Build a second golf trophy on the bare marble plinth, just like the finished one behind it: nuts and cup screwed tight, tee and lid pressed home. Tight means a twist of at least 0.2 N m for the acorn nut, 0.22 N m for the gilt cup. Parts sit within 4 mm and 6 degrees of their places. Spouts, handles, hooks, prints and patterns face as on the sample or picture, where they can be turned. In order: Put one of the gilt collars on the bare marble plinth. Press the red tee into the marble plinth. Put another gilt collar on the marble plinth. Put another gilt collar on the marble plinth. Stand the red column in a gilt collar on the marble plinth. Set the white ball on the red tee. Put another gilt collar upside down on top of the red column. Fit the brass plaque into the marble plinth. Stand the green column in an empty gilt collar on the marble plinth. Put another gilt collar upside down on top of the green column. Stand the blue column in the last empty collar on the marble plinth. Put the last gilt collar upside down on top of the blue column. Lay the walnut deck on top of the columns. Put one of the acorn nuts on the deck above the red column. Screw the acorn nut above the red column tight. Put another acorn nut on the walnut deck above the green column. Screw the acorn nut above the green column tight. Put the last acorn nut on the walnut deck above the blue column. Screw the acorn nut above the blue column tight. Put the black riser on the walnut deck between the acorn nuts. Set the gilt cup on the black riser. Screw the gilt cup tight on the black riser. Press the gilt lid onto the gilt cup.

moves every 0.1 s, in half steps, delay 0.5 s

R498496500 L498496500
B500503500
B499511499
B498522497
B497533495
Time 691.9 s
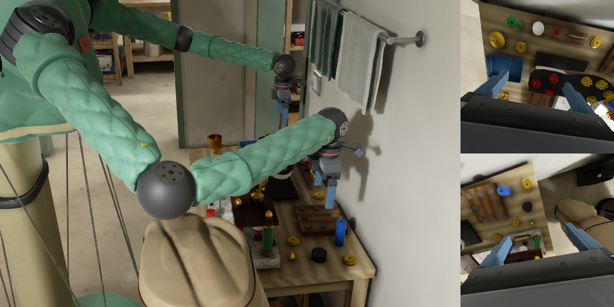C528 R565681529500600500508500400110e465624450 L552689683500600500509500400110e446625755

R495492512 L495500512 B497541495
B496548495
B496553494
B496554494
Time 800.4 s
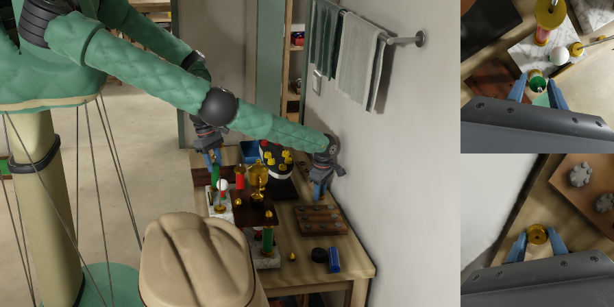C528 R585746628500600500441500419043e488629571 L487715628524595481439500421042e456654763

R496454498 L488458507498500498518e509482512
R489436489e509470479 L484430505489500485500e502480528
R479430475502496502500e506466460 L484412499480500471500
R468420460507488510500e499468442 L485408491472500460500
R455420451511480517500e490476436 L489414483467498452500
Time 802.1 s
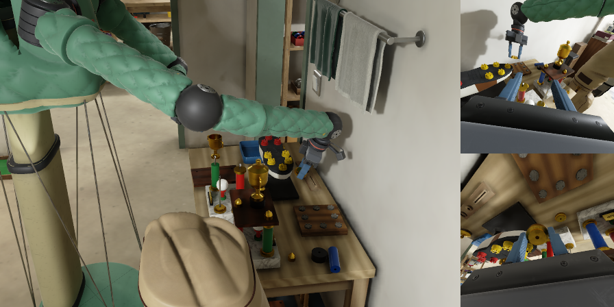C528 R559704602466591525481519404043e477610523 L483666621579523443441501419060e433667776

R404430500553472515500e464520468
R406432510553476513500e466522474
R411432521553480513500e469522480
R412430529553482513500 L498498502
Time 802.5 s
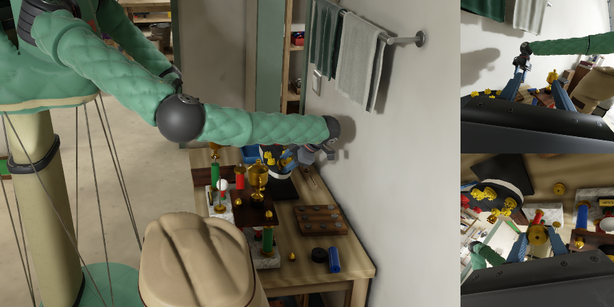C528 R539688592443571542503553415043e464612506 L483653615581493442442501419060e428674771

R416432537549486509500
R421432545545490509500
R425432551541492508500
R429436552537494508500
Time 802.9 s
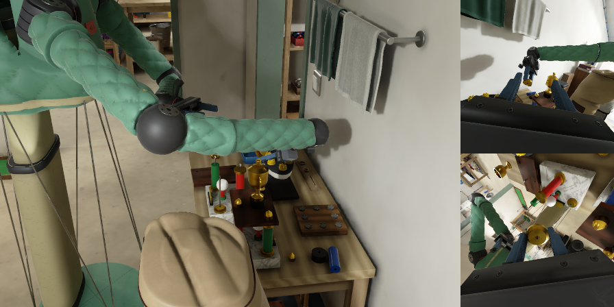C528 R522676592430550551512578439043e457614499 L484653614581491442442500419060e428675770

R442452543526496506500e494516502
R460472530518498503500
R477486519510500501500
R487494511
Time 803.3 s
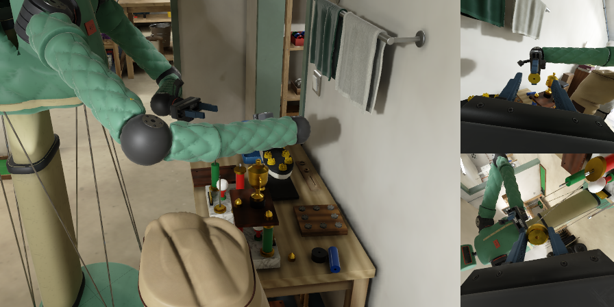C528 R502660601421523557511596476043e448619493 L484653614581491442442500419060e428675770

R492496506
hold
R496498502
hold
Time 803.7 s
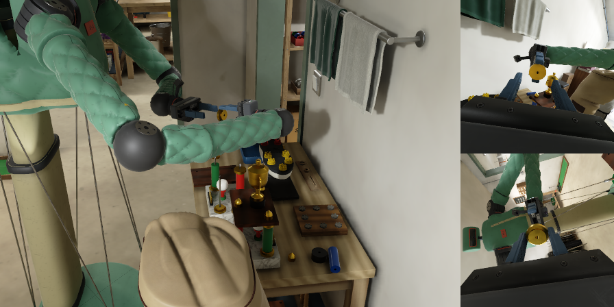C528 R492651609419511558508599494043e445622492 L484653614581491442442500419060e428675770

hold
hold
R498498504
L498498504
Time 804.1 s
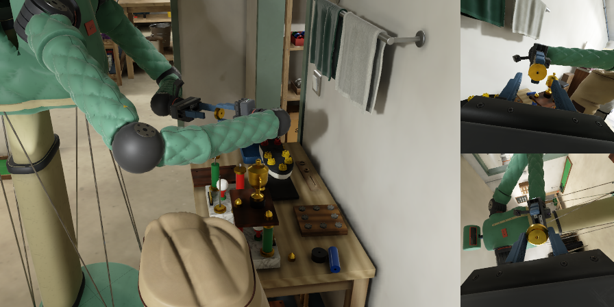C528 R491651609419510558508600494043e445622492 L484653614581491442442500419060e428675770

hold
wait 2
L508494494
L519490485498500498500
L527490480e529492476
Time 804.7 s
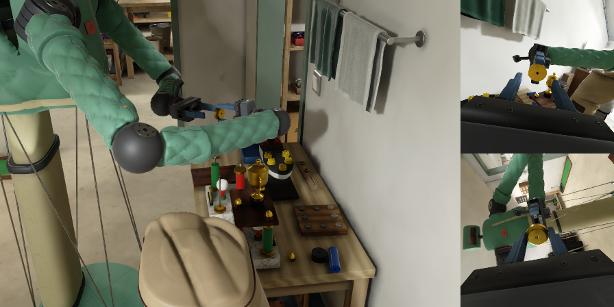C528 R491651610419510558508600494043e445622492 L484653615581491442442500419060e428675771

R498498502 L527492480
L521492485
L516496491
L508494496
L502494498
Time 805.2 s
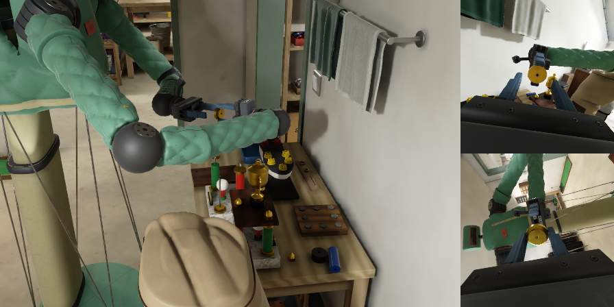C528 R491651610419510558508600494043e445622492 L487652612581490442442500419060e431675767

hold
L498498500
L498498500500500500460
L498498502500500500460
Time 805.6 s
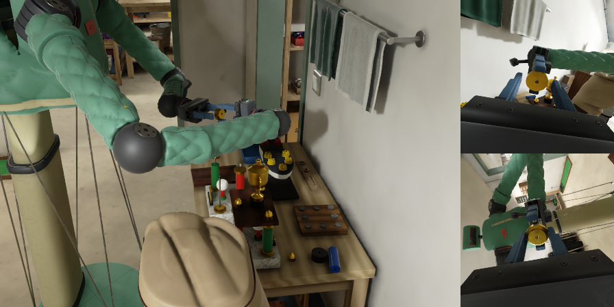C528 R491652610419510558508600494043e445622492 L492651609581490442442500419060e433674764

L498498502500500500460
L496498502500500500460
L496498502500500500490
L496496502500502500490
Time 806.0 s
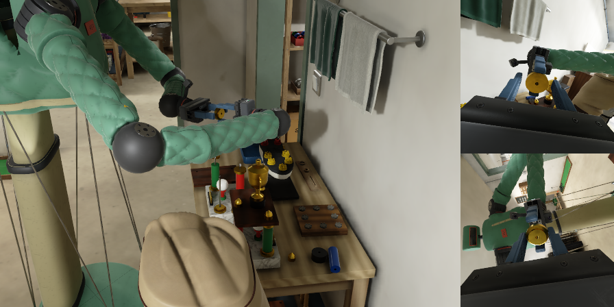C528 R491651610419510558508600494043e445622492 L493651608581490442442500419060e434674764

L496496502500502500490
L496498502500500500500
hold
hold
hold
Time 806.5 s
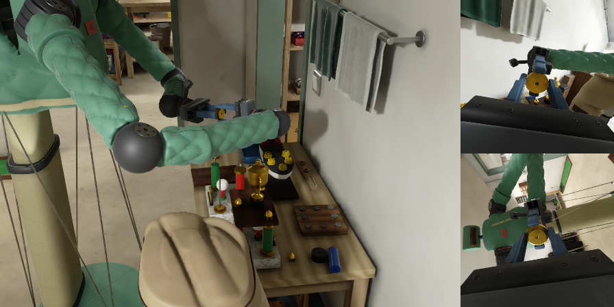C528 R491652610419510558508600494043e445622492 L493651608581490442442500419042e434674764

R498496502500500500513
hold
hold
hold
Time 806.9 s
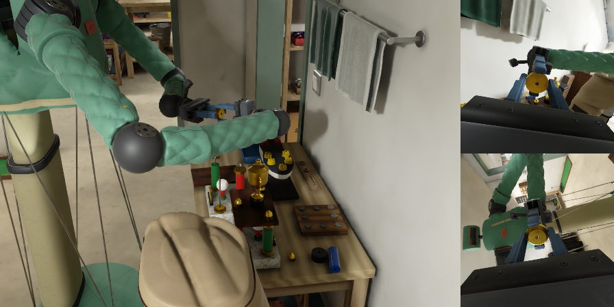C528 R491652610419510558508600494043e445622492 L493651608581490442442500419042e434674764

L498496502
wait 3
R514496491 L481498513
R533496476500500498486 L467502524502500502500e489496521
R550508461500502492500 L464514530511500509500e500484530
R561524450501504484500 L470530532521500521500e518468533
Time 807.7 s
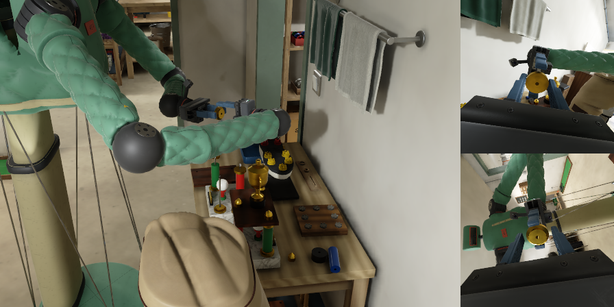C528 R491651610419510558508600494056e445622492 L493651608581490442441500419042e434674764

R567540442501506478500 L482544529532500532500e540454528
R566550438500506474500 L492556527538502540500e559440521
R564556436498506470500 L499558522543502542500e573434510
R564560436498506466500 L501556520543504544500e578432497
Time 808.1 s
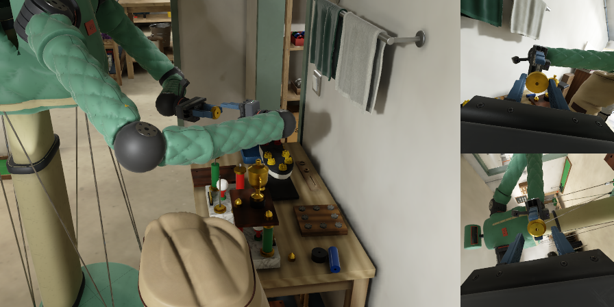C528 R498652604420512558510599494041e446621493 L488653612581494442442501419042e432673769

R562560438498504464500 L499552520543506546500e578430489
R557558443498504464500 L499550520543506546500e573434482
R557554445498504462500 L499548520543506546500e569436474
R555554445496502462500 L497546520541508546500
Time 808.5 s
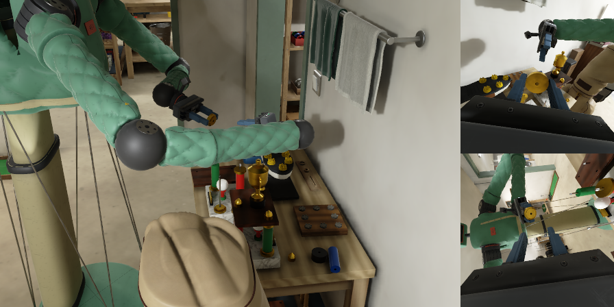C528 R513663591426526562528596494042e447621493 L486664618577531444440507421042e442662773

R555554447494502462500 L497546520541508548500
R553556447494502464500 L497548520541508548500
R553554447494500464500 L497550520539510548500
R555552447494500462500e517504515 L497550520537510548500
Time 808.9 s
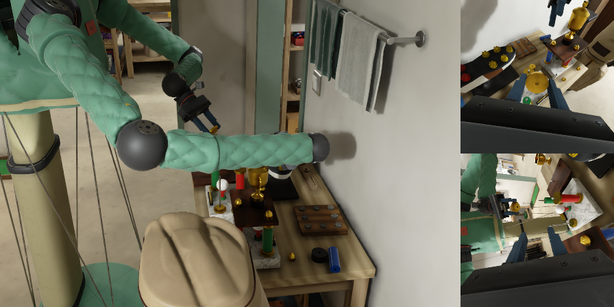C528 R526676577437545564552585491042e447620493 L487676622558570458433511426042e457649770

R555550447492498462500 L497544520530508540500
R555552445492498462500 L497538516524506533500
R555554447490498463500 L497528510515504521500
R555554445490498465500 L494516506509502512500
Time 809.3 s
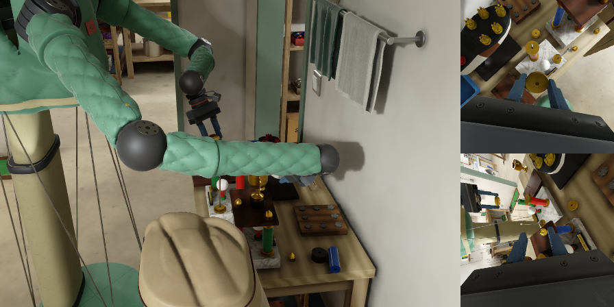C528 R539689565452562562573568488042e447621494 L487687626527594481425508435042e467640762

R559558442490496465500 L494508504
R563562440488496465500e533520542
R565564440486496467500e537520548
R564564438486496469500e541526556 L500496502
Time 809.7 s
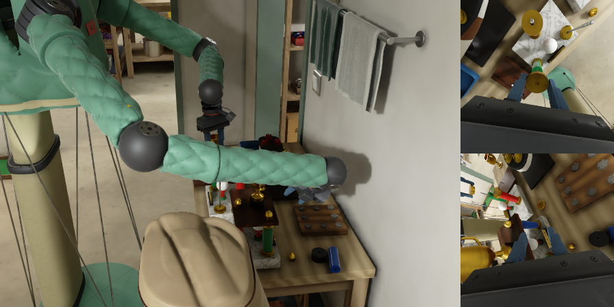C528 R551702552470576557588545486042e448622494 L487696629502600498421501439042e471639755

R561566444488496473500e546534569
R557564449489498477500e551534581
R540552466491498483500
R523534483495500488500
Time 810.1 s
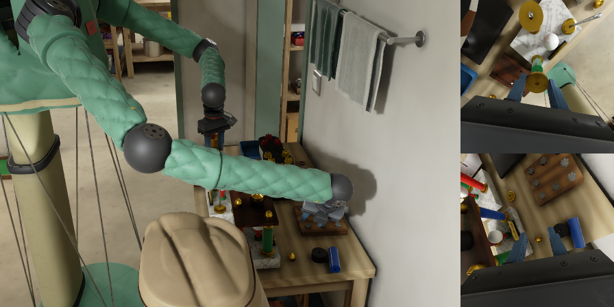C528 R565715538489586550597520487042e451625499 L486698629500600500420500439042e471639754

R510518495498500494500
R500508502
R498500504498500498500
hold
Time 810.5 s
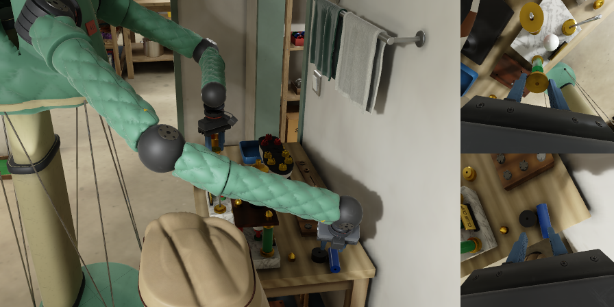C528 R577730527502590543599503489042e457630509 L487698629500600500420500439042e471639754

hold
L498498502
L498502500
L498506500
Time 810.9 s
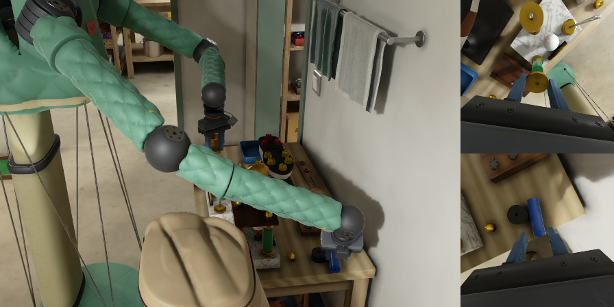C528 R579733526504590542599501489042e459632511 L487697629500600500420500439042e471639754

L498508500
L498508500
L496508500
L496510500
L498510502e504500494
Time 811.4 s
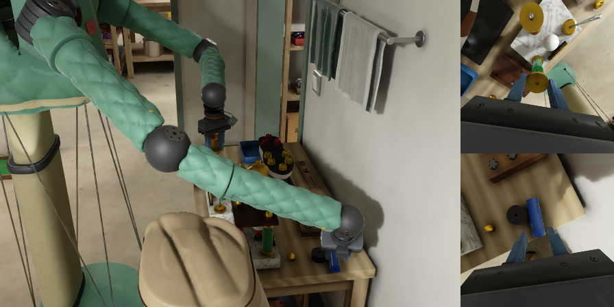C528 R579733526505591542599500489042e459632512 L487698629500600500420500439042e471640754

L498508502
L498508502
L496508502
L496506502
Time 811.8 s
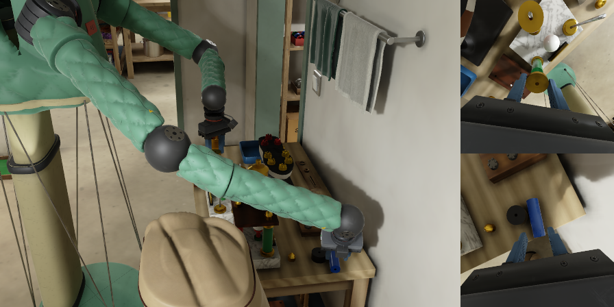C528 R579733526505591542599500489042e459632511 L487701628500600500420500439042e470641754

hold
L498500502
hold
hold
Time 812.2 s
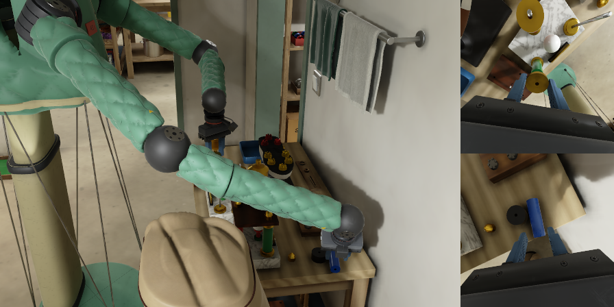C528 R579733526505591542599500489042e458632511 L487703628500600500420500439042e470641754

R497510510 L498508502
R499528518 L498518500
R499536522 L498520502498500500500
R497532518 L498516502
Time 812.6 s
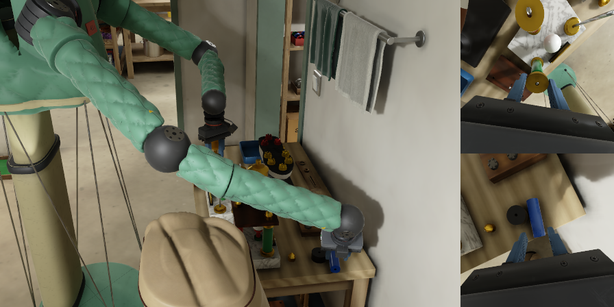C528 R579733526505591542599500489042e458632511 L487704629500600500420500439042e470641754

R495526518 L498510502
R495516512 L496504500
R497508510
R496502506
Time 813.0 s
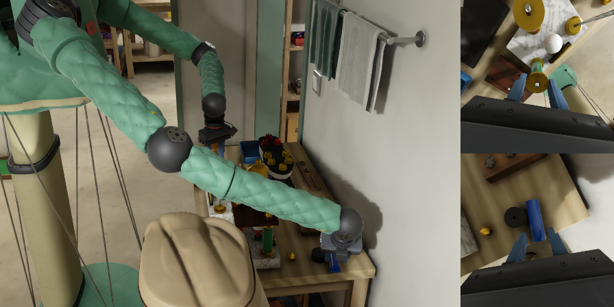C528 R580739529505591542599500489042e460635516 L487708628500600500420500439042e469643754

R496498502
hold
hold
R496492502500500500460 L498500502500500500512
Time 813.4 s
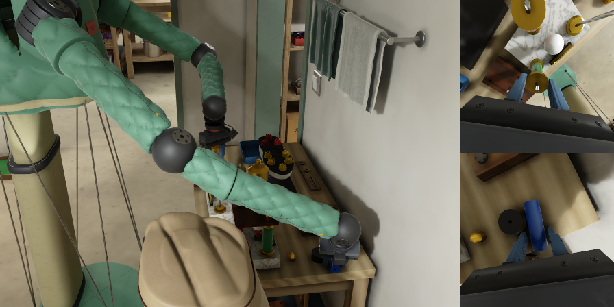C528 R579744531505591542599500489042e462638521 L487709628500600499420500440042e468644753

R496492502500500500460
R496494502500500500460
R496494502500500500465
L498496502
hold
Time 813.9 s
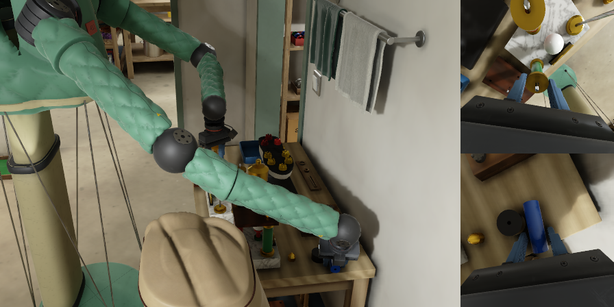C528 R579745531505591542599500489042e462638521 L487709628500600499420500439042e468644753

hold
hold
hold
hold
R494492502
